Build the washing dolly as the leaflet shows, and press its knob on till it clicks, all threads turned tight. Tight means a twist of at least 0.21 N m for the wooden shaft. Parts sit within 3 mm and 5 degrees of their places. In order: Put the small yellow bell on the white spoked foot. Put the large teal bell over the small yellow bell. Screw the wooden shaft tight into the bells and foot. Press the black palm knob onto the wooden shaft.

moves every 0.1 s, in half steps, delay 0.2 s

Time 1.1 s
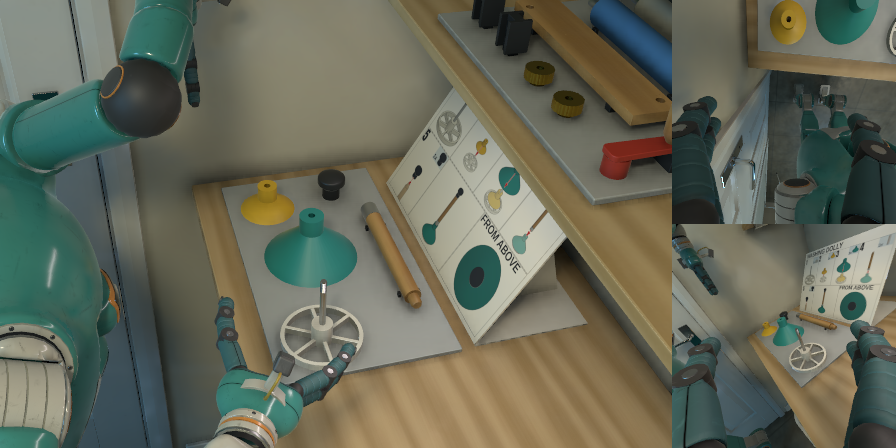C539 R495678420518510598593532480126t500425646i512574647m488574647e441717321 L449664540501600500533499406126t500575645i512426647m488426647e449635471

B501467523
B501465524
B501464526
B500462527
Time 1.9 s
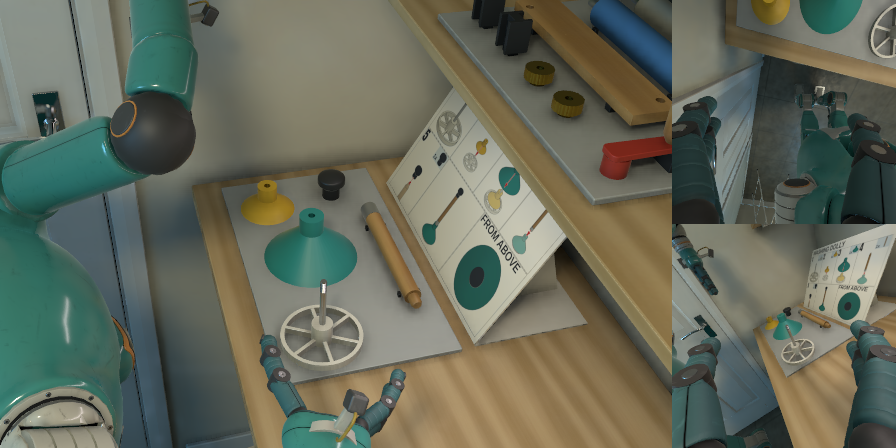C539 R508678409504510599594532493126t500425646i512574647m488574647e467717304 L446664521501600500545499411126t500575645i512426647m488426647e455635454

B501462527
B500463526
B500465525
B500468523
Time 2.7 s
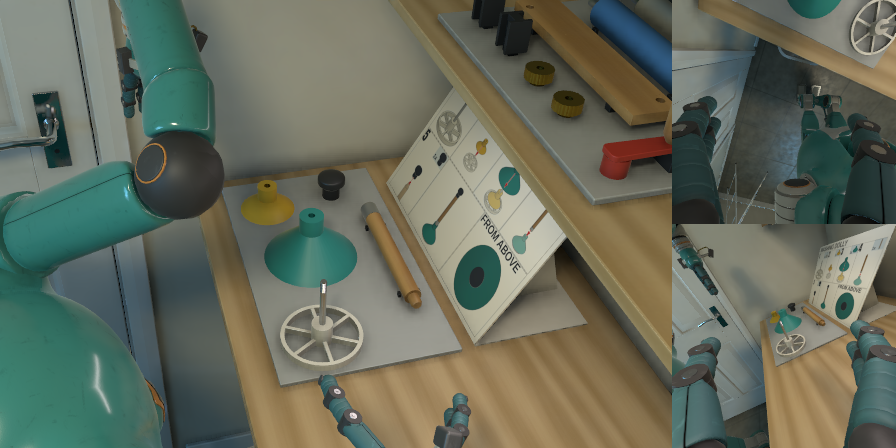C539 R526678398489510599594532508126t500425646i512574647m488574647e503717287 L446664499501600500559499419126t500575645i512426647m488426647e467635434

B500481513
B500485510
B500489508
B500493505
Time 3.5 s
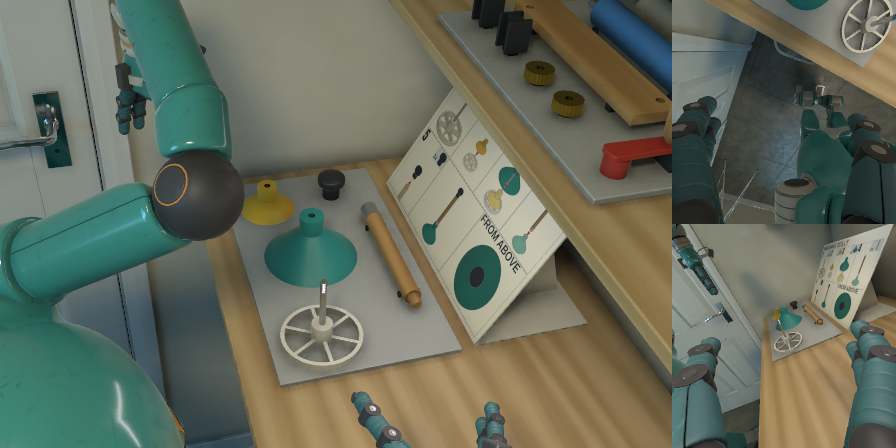C539 R532678395483510598594532513126t500425646i512574647m488574647e515717284 L447664491501600500564500423126t500575645i512426647m488426647e471635428

R499492498e501500504 L499492498e512512514
R499474498502500499500e504492510 L497474497502500499500e525520531
R499456498e505478512 L497456497e518500530
R497446500502500499500e506466510 L496446498502500499500e501468513
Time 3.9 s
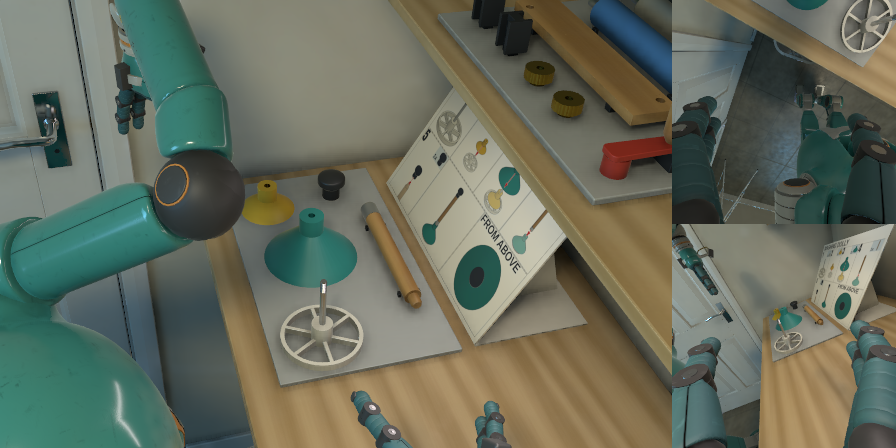C539 R532677395483510598594532513126t500425646i512574647m488574647e516716285 L447663491501600500564500423126t500575645i512426647m488426647e474637431

R496444498e505460509 L496446498e490454501
R499452498e502460506 L499452498e488454495
R502462499e498464504 L503460500e488458495
R503474503e495468504 L504472502e489466494
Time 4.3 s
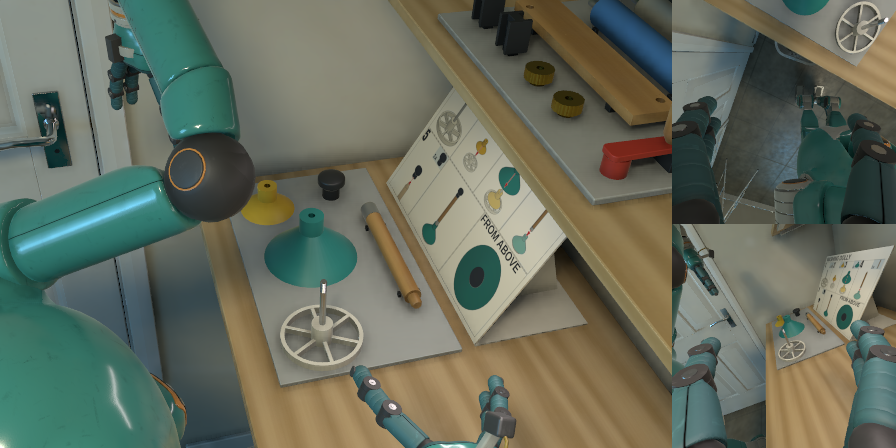C539 R532665395483509598594531514126t500425646i512574647m488574647e517708286 L446651491502600502564500423126t500575645i512426647m488426647e472628432

R504490505497500503500e490476504 L505490506498500501500e492478494
R503504503e493490504 L505504506497500503500
hold
R503504500 L503506500
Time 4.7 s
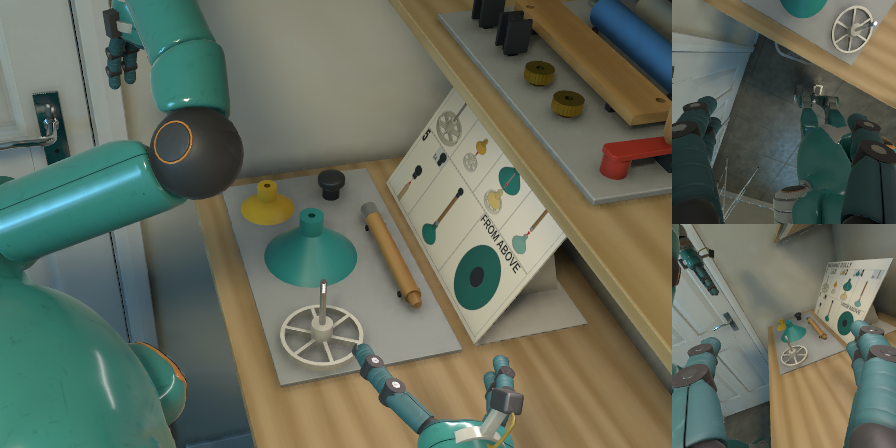C539 R532660395483509598594532514126t500425646i512574647m488574647e515703287 L447646491501600501564500423126t500575645i512426647m488426647e470623431

hold
hold
E508504
E531513
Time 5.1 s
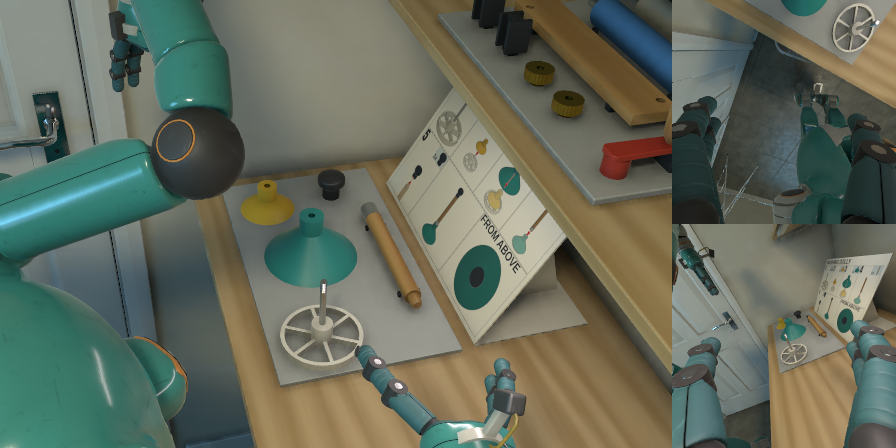C539 R533661395483510598594532513126t500425646i512574647m488574647e515704287 L448647491501600500564500423126t500575645i512426647m488426647e471624431

E560526
E581534
E580534
E558525
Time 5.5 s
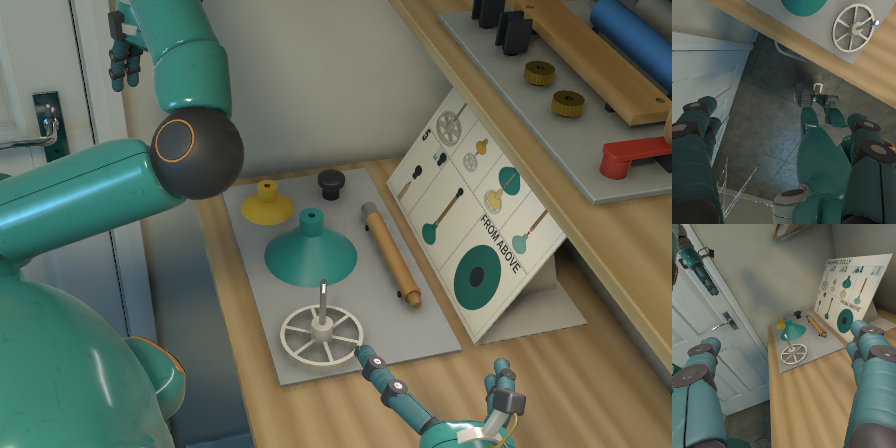C539 R533661395483510598594532513126t500425646i512574647m488574647e515704287 L448647491501600500564500423126t500575645i512426647m488426647e471624431

hold
hold
hold
hold
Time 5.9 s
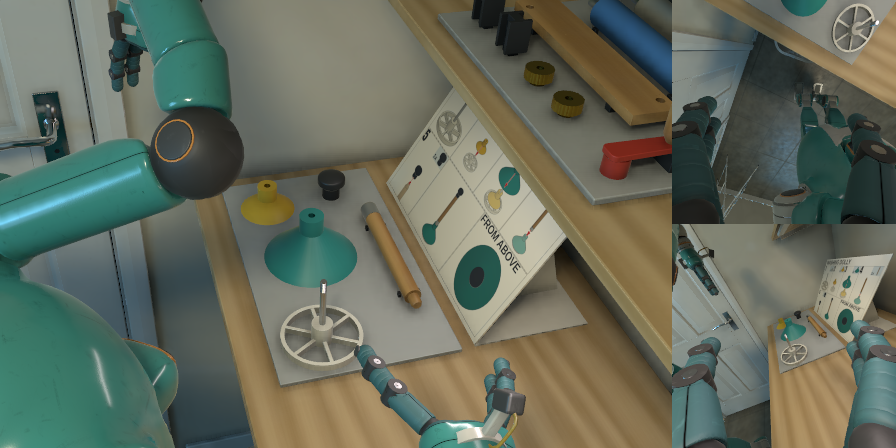C539 R532661395483510598594532513126t500425646i512574647m488574647e515704287 L447647491501600500564500423126t500575645i512426647m488426647e471624431

hold
hold
L509520527508492485500e494488502
L518542555515484470500e488476502
L526556572518478460500e490480509
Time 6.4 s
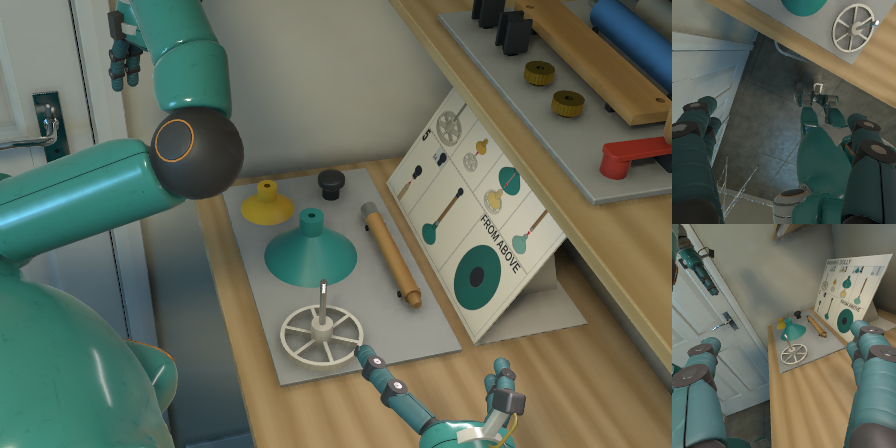C539 R532661395483510598594532513126t500425646i512574647m488574647e515704287 L448647492502600501564499423126t500575645i512426647m488426647e471623431

L531564580521476455500e503502522
L534566584522474453500e513518532
L536568583522474453500
L536568583524474452500
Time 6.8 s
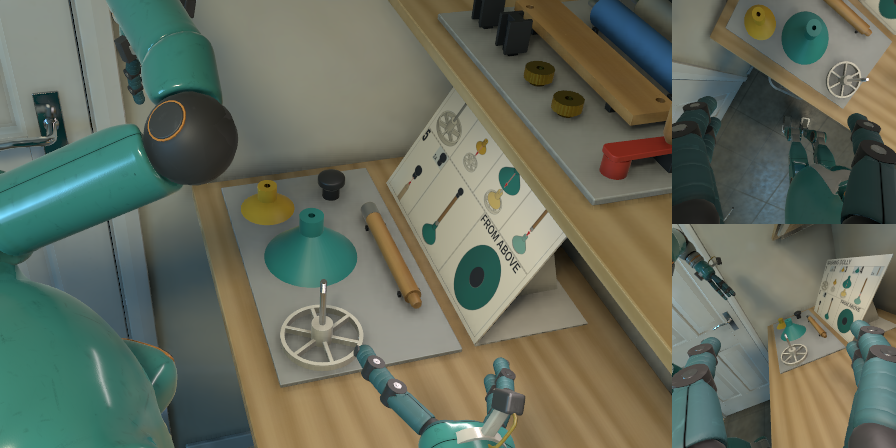C539 R532661395483510598594532513126t500425646i512574647m488574647e515704287 L454660508530594516574488434126t500575645i512426647m488426647e470622436

L534568584524472452500
L534568584522472453500
L533566580521474455500
L529556568519478462500
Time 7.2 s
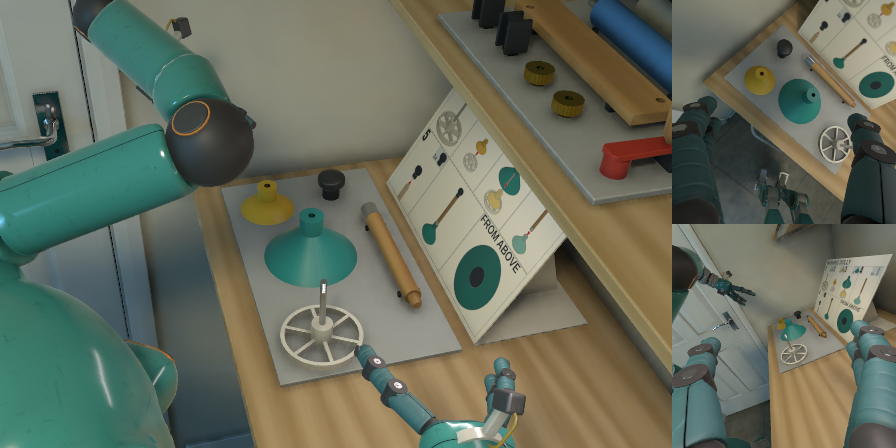C539 R532661395483510598594532513126t500425646i512574647m488574647e516704287 L463673526554575538579470446126t500575645i512426647m488426647e474631445

L523546556517482467500e513558525
L518536542513486475500
L514528529511490482500
L508516516505494490500
